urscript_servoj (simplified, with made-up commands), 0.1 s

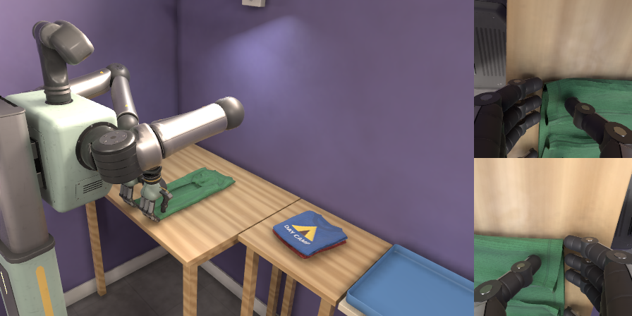R joints 101 14 -114 138 -70 -16 29, 320 -62 24, 14 3 -99, -99 -4 -14, 27, tips 0 -23 145, 23 22 147, 0 22 147, -23 21 147. L joints 101 13 -113 138 -71 -16 32, 321 58 25, 14 -3 -99, 99 1 14, 27, tips 0 23 145, 23 -21 147, 0 -22 147, -23 -21 147. Torso joints 674. Base. Camera -371 -962 788, 71 56 -43, 64 -76 6
right: servoj([1.7655, 0.2415, -1.9889, 2.4153, -1.2288, -0.2787, 0.5069])
right: rq_move(200)
right: set_thumb([0.000, -0.023, 0.145])
right: set_index([0.023, 0.022, 0.147])
right: set_middle([0.000, 0.022, 0.147])
right: set_ring([-0.023, 0.021, 0.147])
left: servoj([1.7631, 0.2299, -1.9808, 2.4058, -1.2368, -0.2721, 0.5544])
left: rq_move(200)
left: set_thumb([0.000, 0.023, 0.145])
left: set_index([0.023, -0.021, 0.147])
left: set_middle([0.000, -0.022, 0.147])
left: set_ring([-0.023, -0.021, 0.147])
set_torso([0.674])
set_base([0.000, 0.000, 0.0000])

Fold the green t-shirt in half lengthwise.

right: servoj([1.7541, 0.2409, -1.9978, 2.4085, -1.2257, -0.2924, 0.4997])
right: set_index([0.023, 0.021, 0.147])
right: set_middle([0.000, 0.021, 0.146])
right: set_ring([-0.023, 0.022, 0.147])
left: servoj([1.7500, 0.2271, -1.9909, 2.3977, -1.2340, -0.2880, 0.5482])
left: set_middle([0.000, -0.021, 0.147])
set_base([0.000, 0.000, -0.0002])
